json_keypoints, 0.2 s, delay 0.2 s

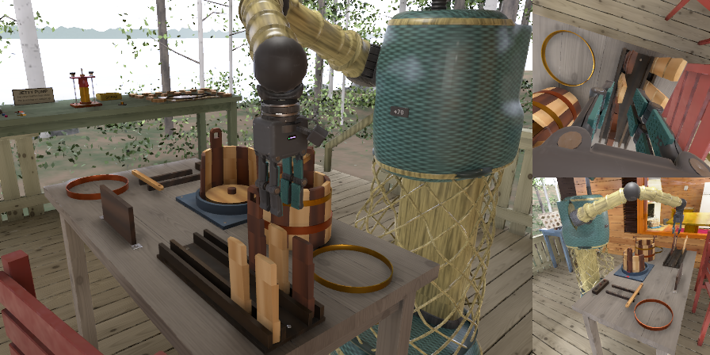R 842 178 994, -4 0 -100, 100 -6 -4, 34. Base. Camera 1326 688 1271, -63 -71 -32, -75 66 1
{"arm": {"points": [847.2, 178.1, 1114.1, 815.3, 179.6, 995.2, 869.5, 176.5, 993.1]}, "base": [0.0, 0.0, 0.000]}

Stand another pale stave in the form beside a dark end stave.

{"arm": {"points": [847.0, 178.2, 1099.5, 816.0, 179.6, 980.5, 870.2, 177.2, 978.7]}, "base": [0.0, 0.0, 0.001]}
